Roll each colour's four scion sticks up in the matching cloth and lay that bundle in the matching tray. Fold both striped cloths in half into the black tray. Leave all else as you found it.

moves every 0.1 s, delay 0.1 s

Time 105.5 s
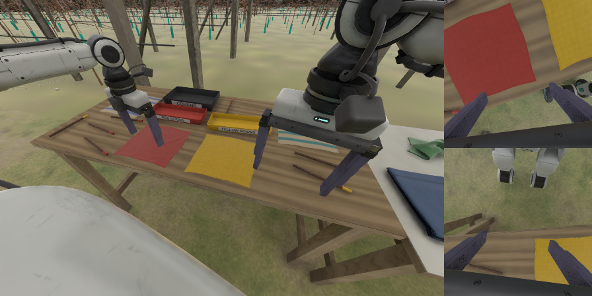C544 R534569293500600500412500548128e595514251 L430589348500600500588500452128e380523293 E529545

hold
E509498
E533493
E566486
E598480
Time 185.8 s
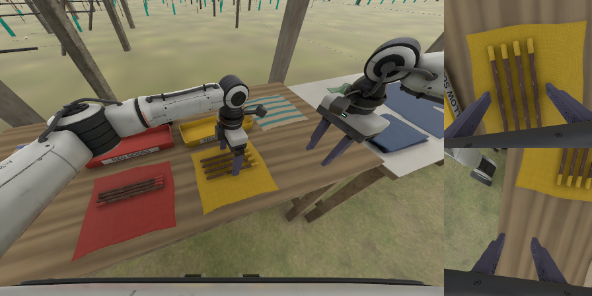C549 R573591319500600500466500594054e625529264 L505612329500600500533500406114e436548299 E500549

L500510500
L500506500
hold
hold
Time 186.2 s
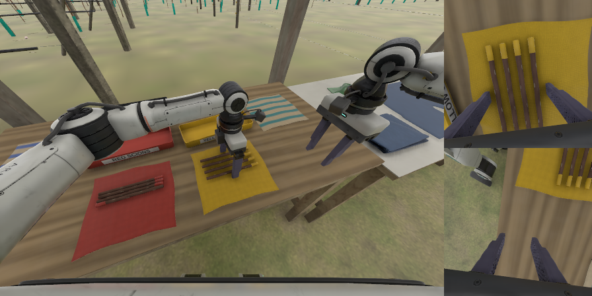C549 R573591319500600500466500594054e625529264 L505615328500600500533500406114e436549298 E500549

L500500499500500500496
hold
L500500499
L501500499
L501500499
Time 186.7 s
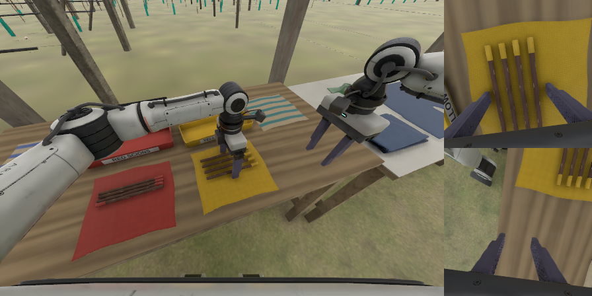C549 R573591319500600500466500594054e625529264 L505615328500600500534500406110e436549298 E500549

L500500499500500500496
L500500499
L500500499500500500496
L501500498
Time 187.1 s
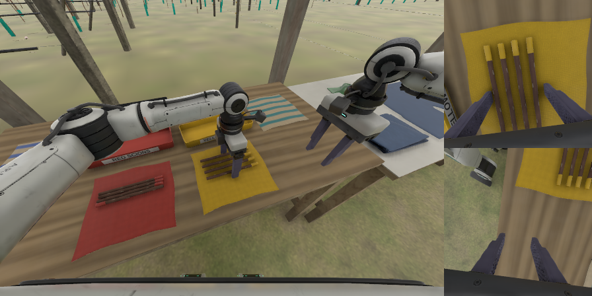C549 R573591319500600500466500594054e625529264 L505615328500600500534500406102e436549298 E500549

L501500498500500500496
hold
L500500499500500500496
hold
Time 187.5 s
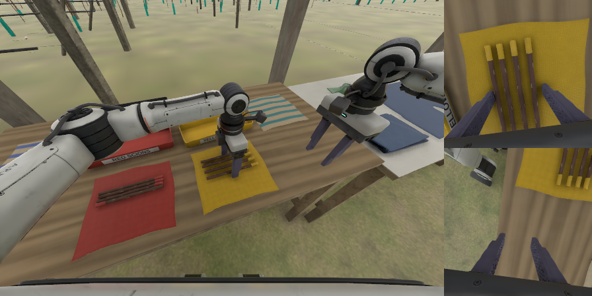C549 R573591319500600500466500594054e625529264 L506615327500600500534500406094e436549298 E500549

L500500499500500500496
hold
L500500500500500500496
hold
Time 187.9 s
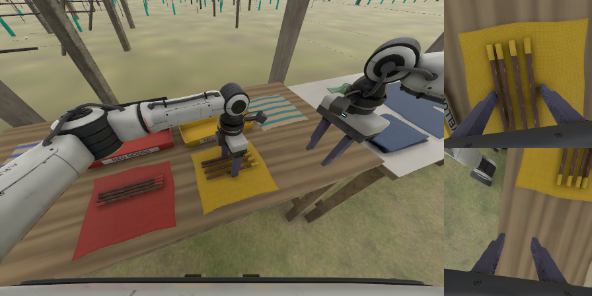C549 R573591319500600500466500594054e625529264 L506615327500600500533500406086e436550298 E500549

L500500500500500500496
hold
L500500500500500500496
hold
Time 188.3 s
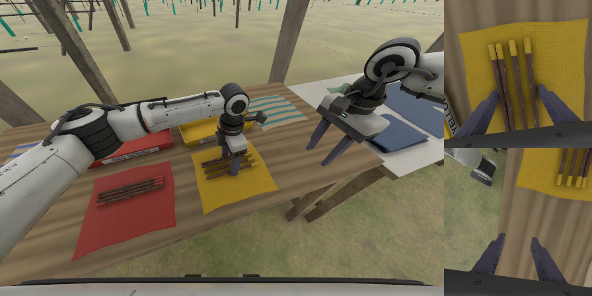C549 R573591319500600500466500594054e625529264 L506615327500600500534500406078e436550298 E500549

L500500500500500500496
hold
L501500500500500500496
hold
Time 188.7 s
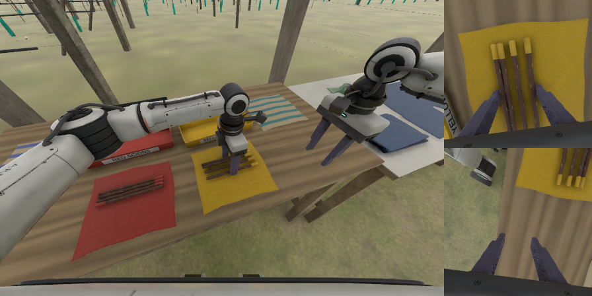C549 R573591319500600500466500594054e625529264 L506615327500600500534500406070e436550298 E500549

L500500500500500500496
hold
L500500500500500500496
hold
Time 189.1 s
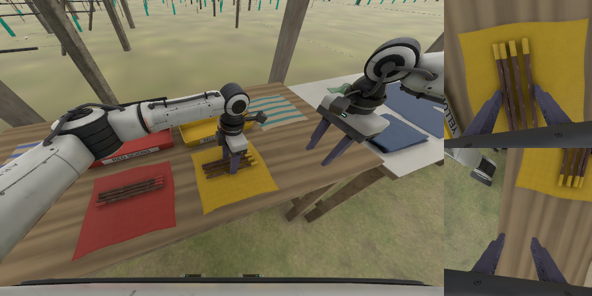C549 R573591319500600500466500594054e625529264 L506615327500600500534500406062e436550298 E500549

L500500500500500500496
hold
L500500500500500500496
hold
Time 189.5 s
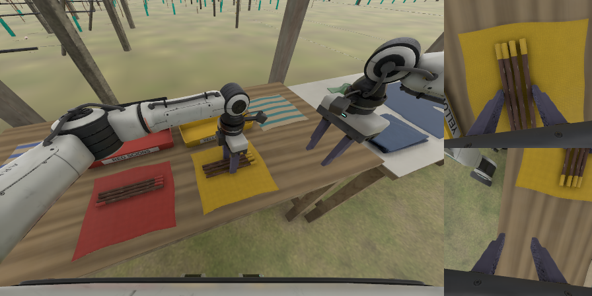C549 R573591319500600500466500594054e625529264 L506615327500600500534500406054e436550298 E500549

L500500500500500500496
hold
L500500500500500500497
L500500500500500500506
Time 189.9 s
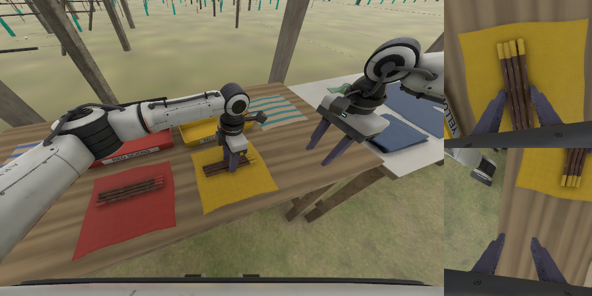C549 R573591319500600500466500594054e625529264 L506615327500600500534500406047e436550298 E500549

hold
hold
hold
hold
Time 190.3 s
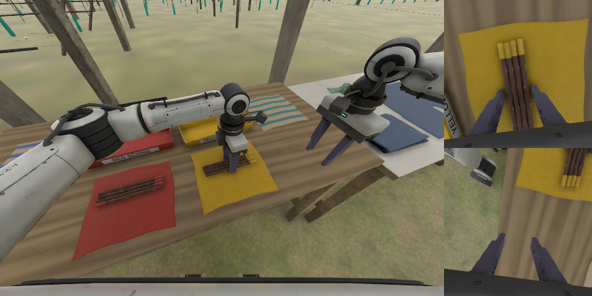C549 R573591319500600500466500594054e625529264 L506615327500600500534500406056e436550298 E500549

hold
R484503513500500500497 L500490500
R469507527 L500480500500500500496e499487502
R462508531 L498481501
R461508529501501500497 L495486501500500500490
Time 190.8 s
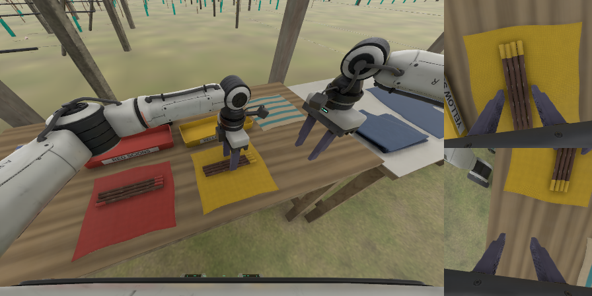C549 R560594329500600499466501594048e616528275 L505608327500600500534500406056e436546299 E500549

R459507528 L489489502
R457507527501500500497 L481491504500500500483
R457507526 L474494506
R458508525501500501497 L471495508500500500495
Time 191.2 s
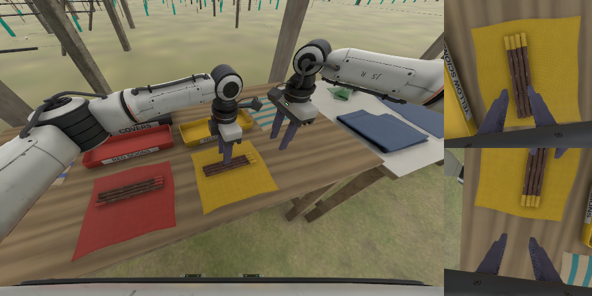C549 R541597341500600500466501594042e599530289 L496604329500600500533500406034e429544299 E500549

R462509522 L471496509
R467510518501500500497 L473499509
R471514515 L476504510
R475518513500500500497 L479508511
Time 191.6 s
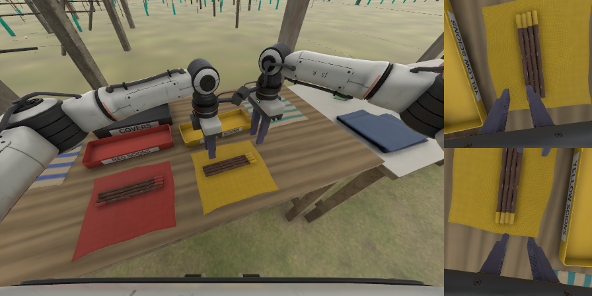C549 R528602348500600500466500594039e582532297 L486604333500600500533500406034e420544297 E500549

R479521511 L480513513
R482522508501500500497 L481516514500500500497
R490514505 L488511509
hold
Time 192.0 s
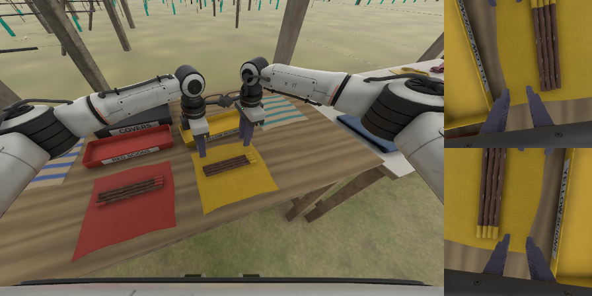C549 R520610351501600500467501594033e573537299 L478610338500600500533500406034e416547295 E500549

hold
hold
hold
hold
R500507500 L500507500e500500500
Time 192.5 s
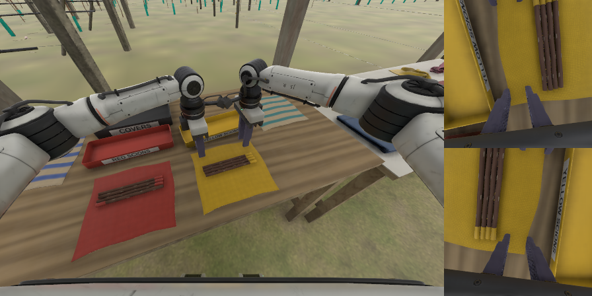C549 R520610352500600500467500594033e573537299 L478610338500600500533500406031e416547296 E500549

R500514500 L500514500e499503499
R499515500 L500514500
R500511500 L500511500
R500506500 L500507500
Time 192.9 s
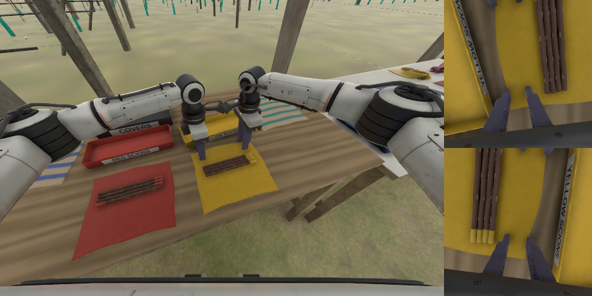C549 R520616351500600500466500594033e573539299 L478615338500600500533500406031e416548295 E500549

R500504500 L500504500
R500503500500500500497 L500503500
hold
hold
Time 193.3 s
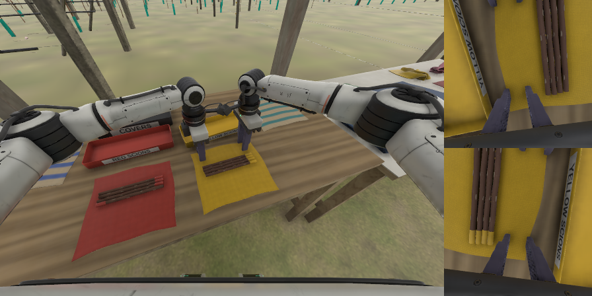C549 R520616352500600500466500594033e573540299 L478616338500600500533500406031e416549295 E500549

R500503500500500500496
hold
hold
R501502499499500500497 L501503499500500500497
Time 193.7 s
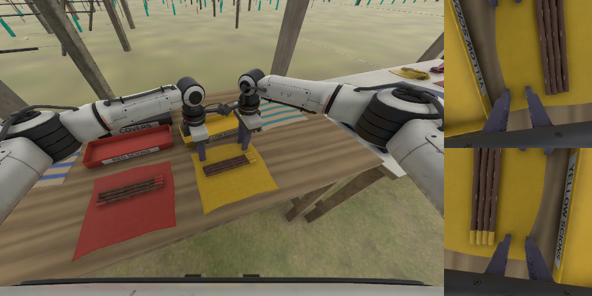C549 R520616352500600501466500594027e573540299 L478616338500600501533500406031e416549295 E500549

R501502498 L501502498500500500492
R502502497500500500497 L501502497
R502502497 L501502496499500500490
R502502497499500500497 L501502496
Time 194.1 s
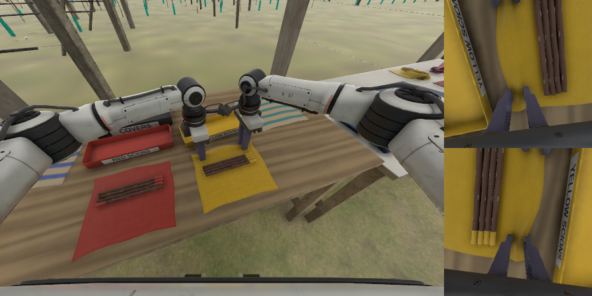C549 R520616351500600501466499594021e574540299 L479616337500600501534500406021e416549295 E500549

R501502497 L501502497499500500496
R501502497500500500497 L501502497
R501502497 L501502497500500500496
R502502497499500500497 L501502497
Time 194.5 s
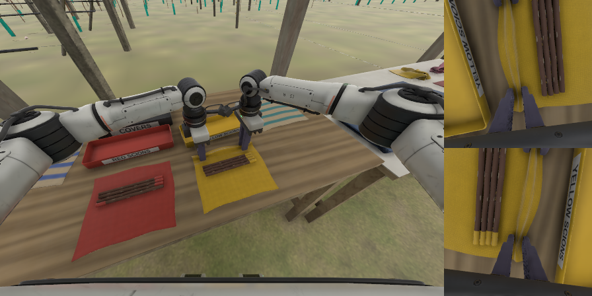C549 R521616350500600501466499594015e575540298 L479616336500600501534501406013e416549295 E500549

L500502497499500500497
R501502498499500500497
R501502498 L500502498
R501502498500500500497
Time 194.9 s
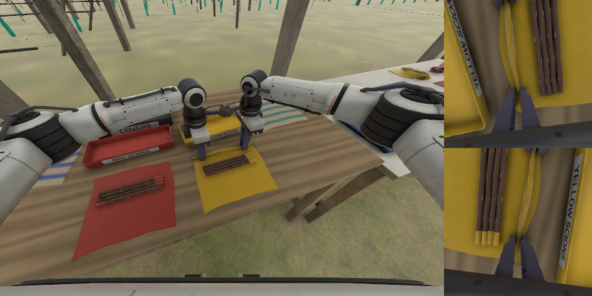C549 R521616349500600500466500594012e576540298 L479616335500600500534500406010e416549295 E500549

hold
R501502499499500499503
R501502500499500499497 L500502499500500500497
R501502499 L500502498500500500505
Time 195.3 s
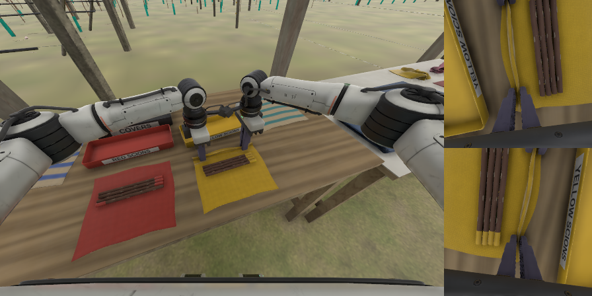C549 R521616349500600500466500594010e576540298 L479616335500600501534501406010e416549295 E500549

R501502499500500500497
L500502499499500500490
R500502500500500500506
hold
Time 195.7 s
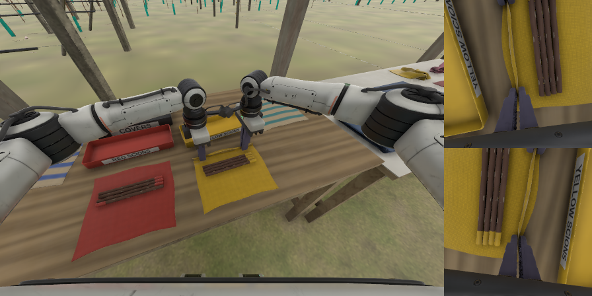C549 R521616349500600500466500594007e576540298 L479616335500600500534500406006e416549295 E500549

hold
R500502499499500500497 L500502499500500500505
hold
R500501499500500500500
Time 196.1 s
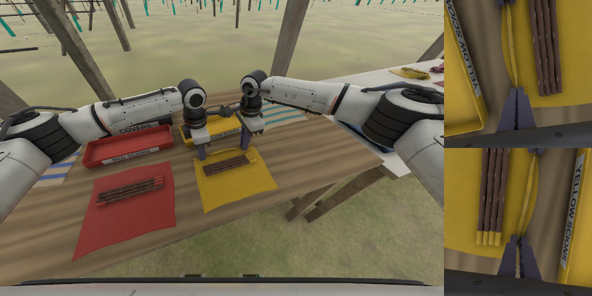C549 R521616349500600500466500594007e576540298 L480616335500600501534501406002e415549295 E500549

R501501499500500500507 L500502499499500500500
R501502500 L500501499499500500497
hold
hold
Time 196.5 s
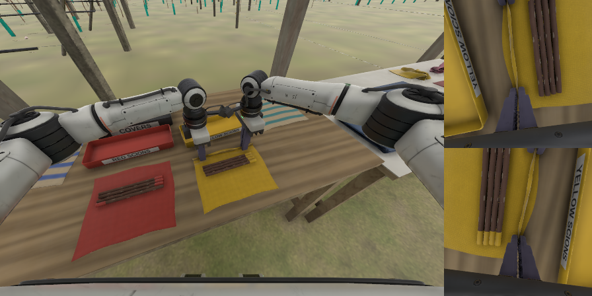C549 R521616349500600500466500594004e576540298 L480616335500600500534500406004e416549295 E500549

L500501500500500500509
hold
hold
hold
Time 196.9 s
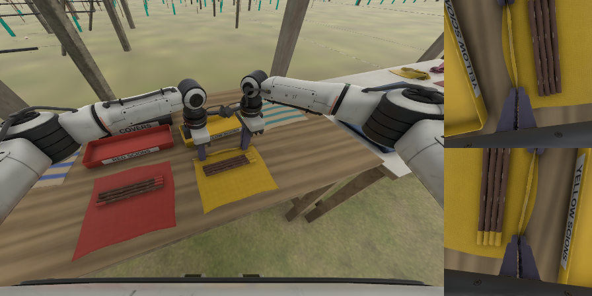C549 R521616349500600500466500594004e576540298 L480616335500600500534500406003e416549295 E500549

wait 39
R500501500500500500497 L500502500500500500495
hold
hold
R500502500500500500507
R500502500500500500507
hold
